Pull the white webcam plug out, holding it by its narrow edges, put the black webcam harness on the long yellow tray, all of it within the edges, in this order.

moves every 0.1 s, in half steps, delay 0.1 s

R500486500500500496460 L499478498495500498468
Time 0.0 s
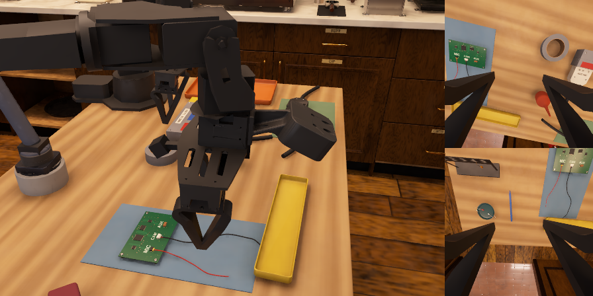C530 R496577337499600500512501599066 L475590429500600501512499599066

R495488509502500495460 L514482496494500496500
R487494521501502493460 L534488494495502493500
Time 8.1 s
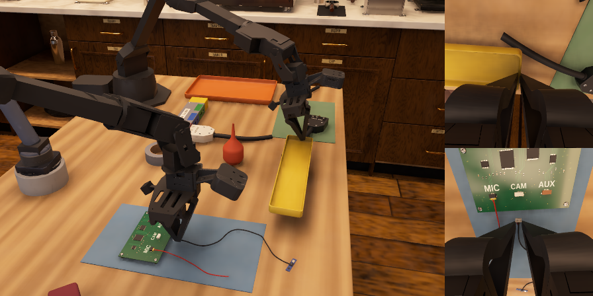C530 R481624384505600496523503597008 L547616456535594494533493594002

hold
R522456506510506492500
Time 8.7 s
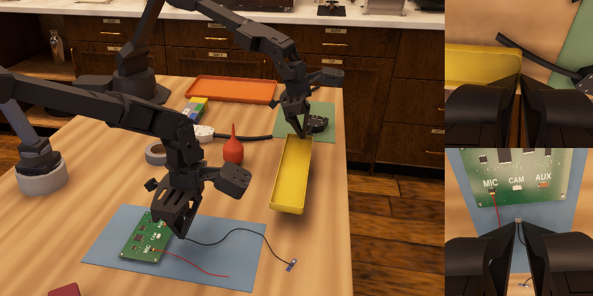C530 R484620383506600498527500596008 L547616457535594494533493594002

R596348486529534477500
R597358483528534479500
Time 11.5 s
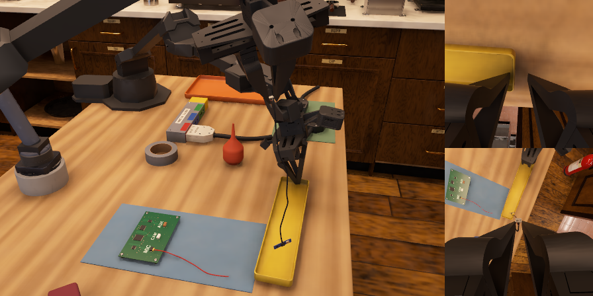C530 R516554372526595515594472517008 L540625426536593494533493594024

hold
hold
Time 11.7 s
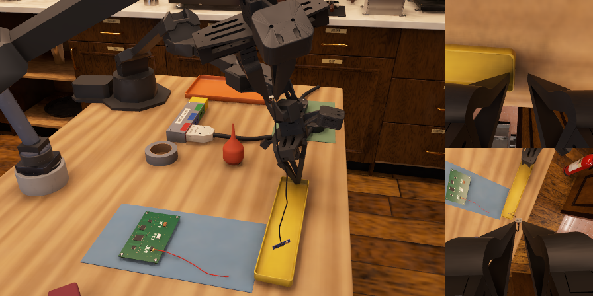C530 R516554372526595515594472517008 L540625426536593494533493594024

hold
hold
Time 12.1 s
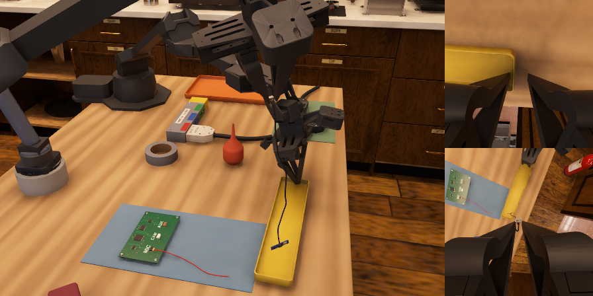C530 R516554372526595515594472517008 L540625426536593494533493594024

hold
hold
hold
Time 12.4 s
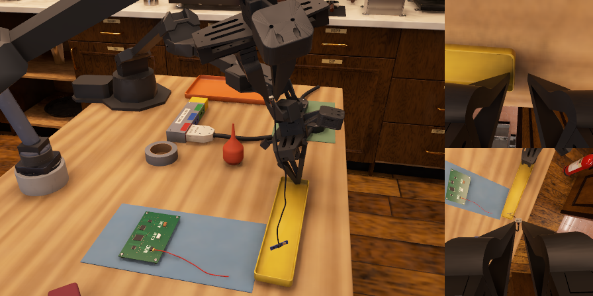C530 R516554372526595515594472517008 L540625426536593494533493594024

R488476492505500491500 L504454494494500496500
R488492492 L505424491491500495500
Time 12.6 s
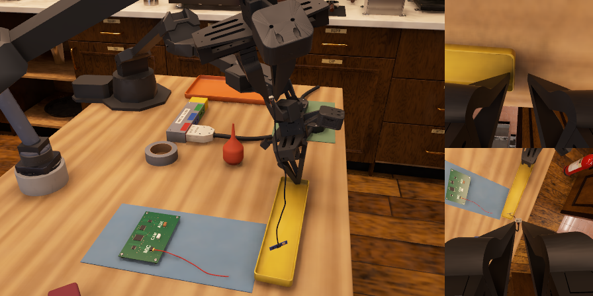C530 R516554372526595515595472517008 L540625426536593494533493594024

R488506492506500489500 L506402493
R488510492 L506380493
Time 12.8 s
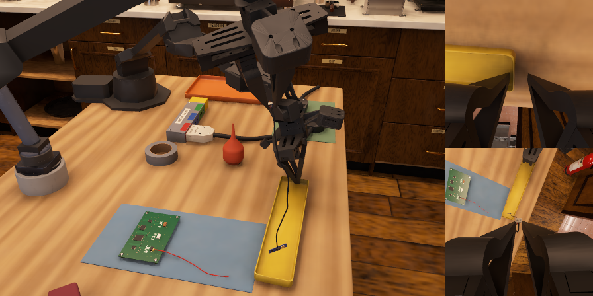C530 R516557372525596515595472517008 L540624426535593494533493594024

R489512489 L505352496
R491516493 L501328502488500492500
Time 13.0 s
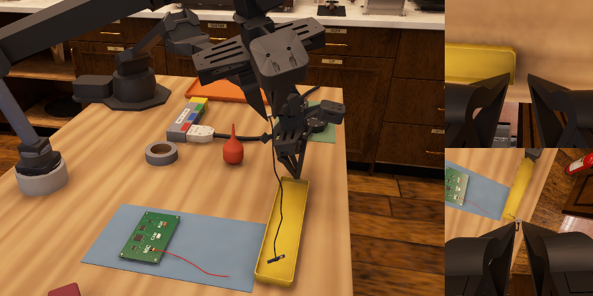C530 R516562372526595515594472516008 L540619426535594495533493594024

R497534508507506495500 L493322514
R504552529510512498500 L483326527489498489500
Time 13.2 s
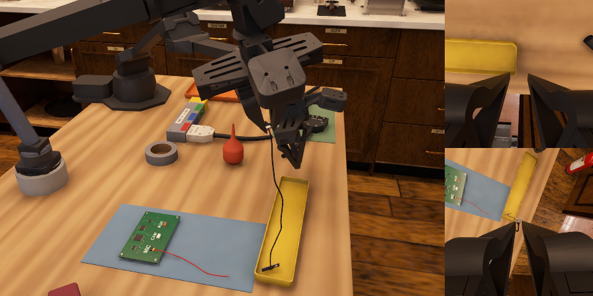C530 R516567372526595515595471516008 L539612426535594495533493594024

R506562556514518498500 L474330535
R509572579517522499500 L465342545
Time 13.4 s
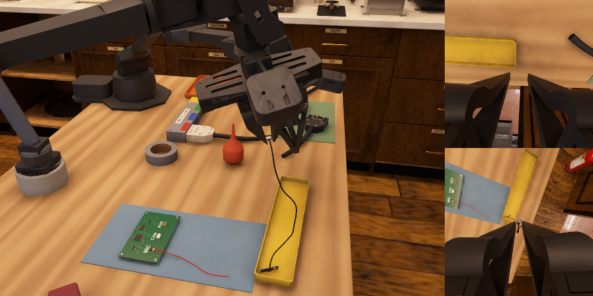C530 R517571374527595517595471510008 L537603429536593494533493594024

R514580596518524501500 L455352554490496498500
R518580605520526500500 L449366565490494502500
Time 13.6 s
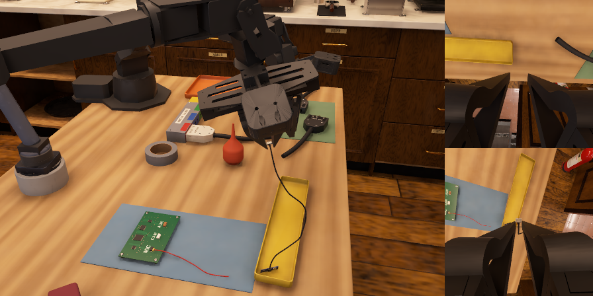C530 R518578381528594519596471502008 L534596432536593494532493594024

R519578607520526500500 L440386575492492506500
R521576606519524499500 L434406584493490509500
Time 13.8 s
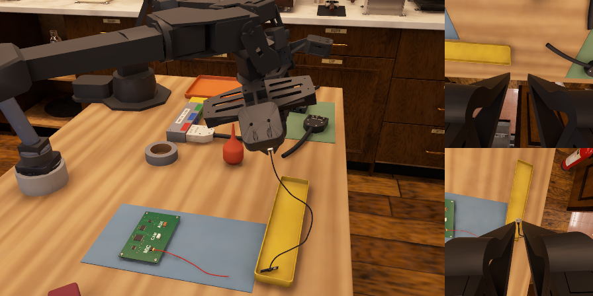C530 R519585389528593521596472493008 L530590437533594495531494595024

R528576603521524498500 L428420587494490511500
R535576603521524498500 L426428588494488511500
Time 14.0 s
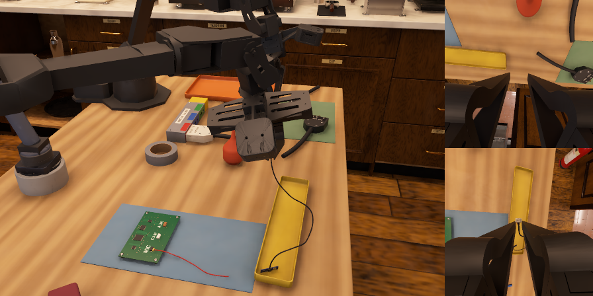C530 R520592396529593524595473486008 L525587444529596496529495596024

R542576600521526498500 L424434588495488513500
R546576598521526498500 L424438588495488513500
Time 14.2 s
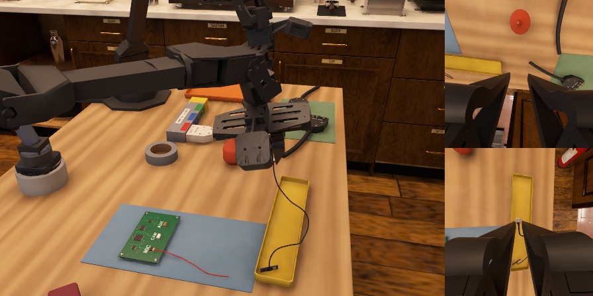C530 R523599403531592526594475477008 L519585450525597497526496596024

R549576596521526498500 L431442583497490512500
R549576595521526498500 L439446576496492510500
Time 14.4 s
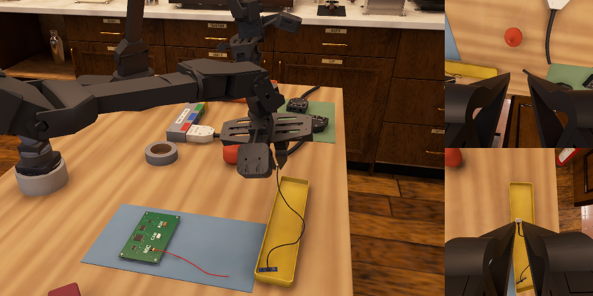C530 R526606410532591528592477469008 L513584456520598499523497597024

R545572587519524499500 L451452560494492507500
R540564579518520497500 L463458546
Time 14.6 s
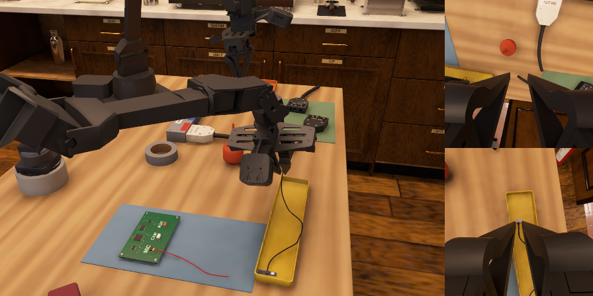C530 R529614417533590529590479461008 L509582461516599499522497598024

R529550559514514496500 L476462530494496500500
R522538541
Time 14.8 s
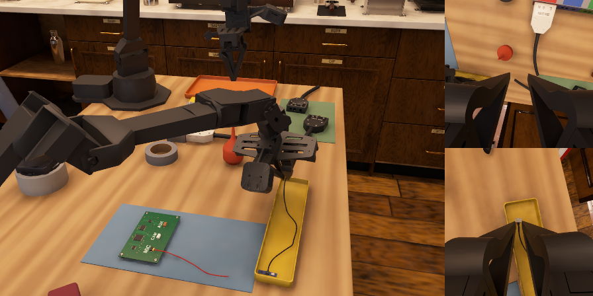C530 R531620421534589531588481456008 L507582463515599499521497598024

R515520524
R511506517
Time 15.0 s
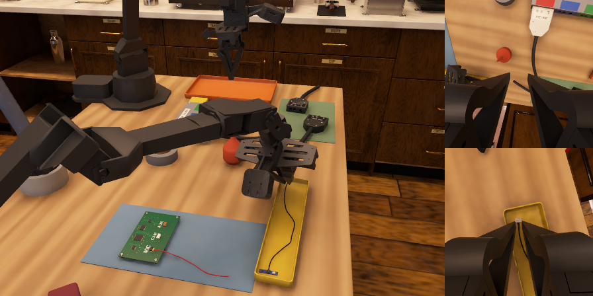C530 R532624423535589531587481455008 L507582464514599500521497598024

R507494512
L496468506
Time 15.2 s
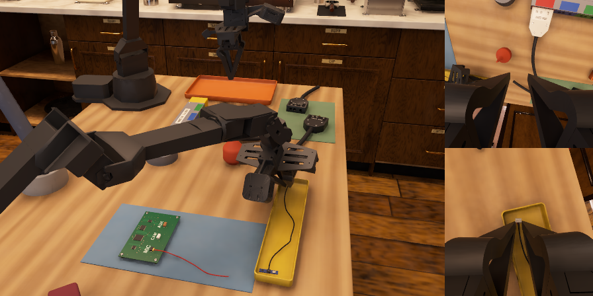C530 R533625424535588531587481455008 L507582464514599500520497598024

R504488509
hold
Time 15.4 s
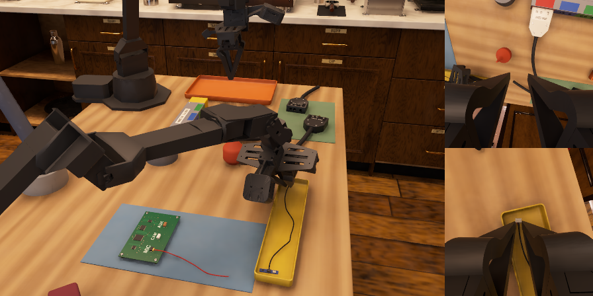C530 R533625424536588531587481455008 L507582464514599500520497598024

hold
R503488507503500497509
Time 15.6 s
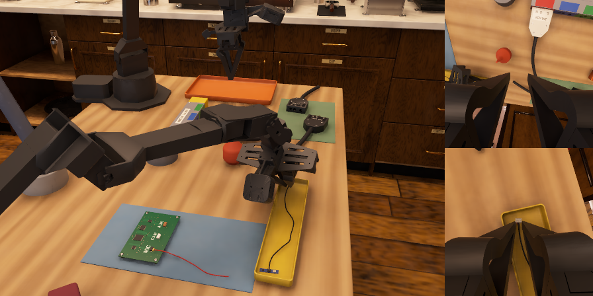C530 R533625424536588531587481455008 L507582464514599500520497598024

hold
hold
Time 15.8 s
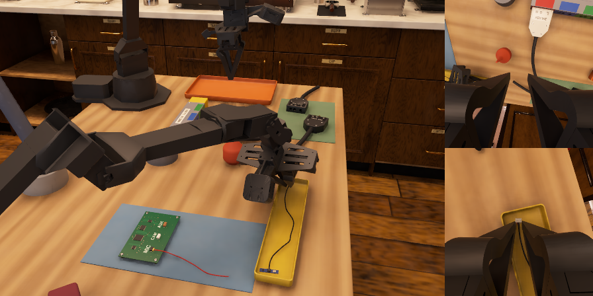C530 R533625424536588532587481455016 L507582464514599500520497598024

hold
R499482507
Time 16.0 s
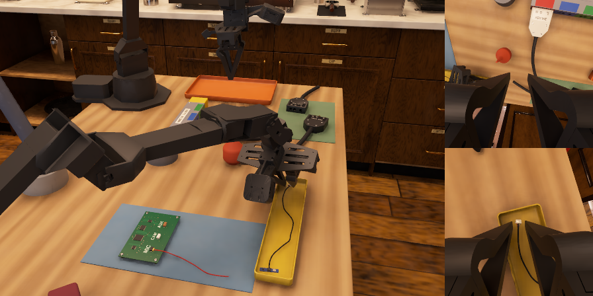C530 R533625424536588532587481455017 L506582464514599500520497598024

R498454501
R495418493503498497500
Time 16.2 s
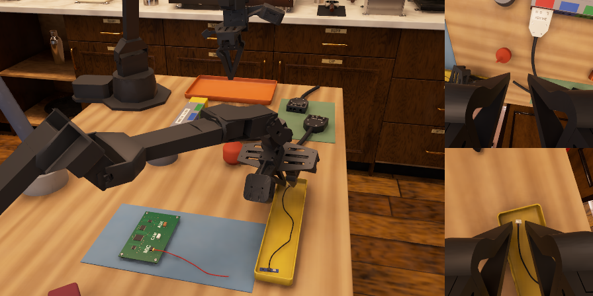C530 R533625424536588532587481454017 L506582464514599500520497598024

R487384486
R482350477
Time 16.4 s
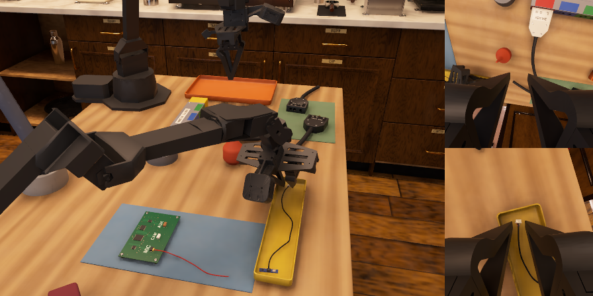C530 R532624423534589530588482455017 L506582464514599500520497598024

R471322473
R461318469
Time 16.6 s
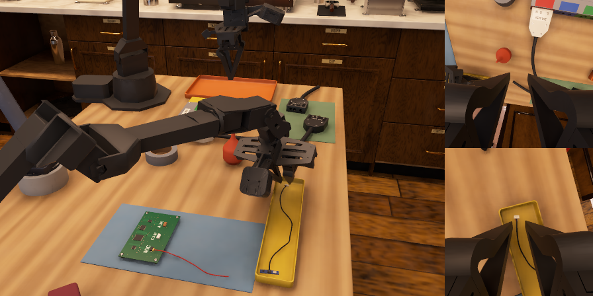C530 R530617421533589530588482456017 L506582464514599500520497598024

R457338470509500490500
R461364475
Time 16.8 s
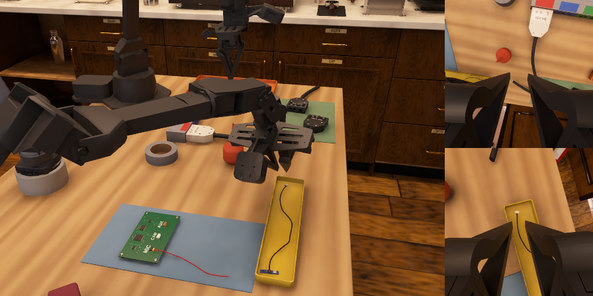C530 R526608418534589530588482456017 L506582464514599500520497598024

R471394484
R484416494
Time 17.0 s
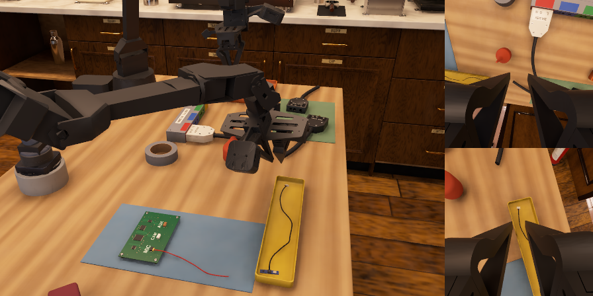C530 R524603416534589530588482456017 L506582464514599500520497598024

hold
hold
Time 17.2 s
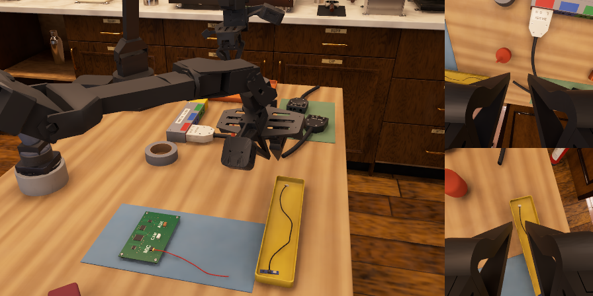C530 R523603415534589530588482456017 L506582464514599500520497598024

hold
hold
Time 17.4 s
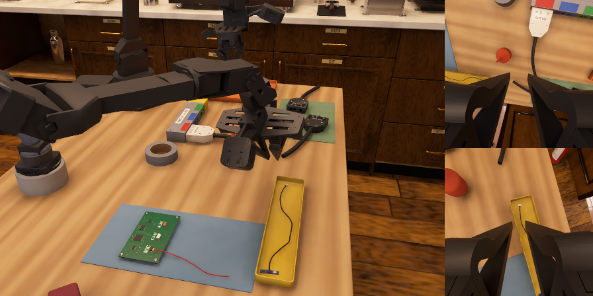C530 R523603415534589530588482456017 L506582464514599500520497598024

hold
hold
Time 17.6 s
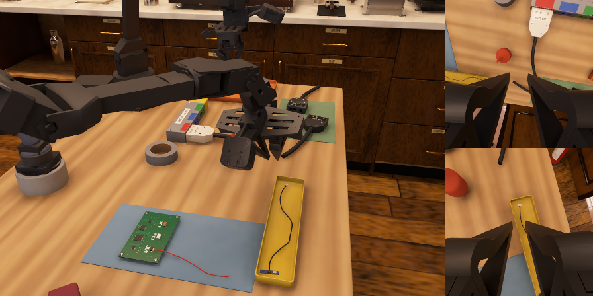C530 R523603415534589530588482456017 L506582464514599500520497598024

hold
hold
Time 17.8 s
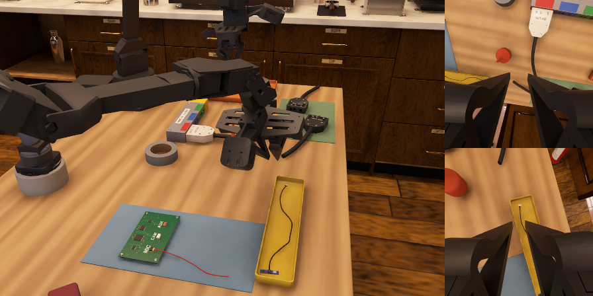C530 R523603415534589530588482456017 L506582464514599500520497598024

hold
hold
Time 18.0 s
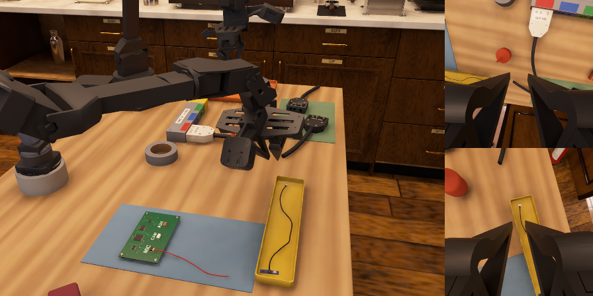C530 R523603415534589530588482456017 L506582464514599500520497598024

done
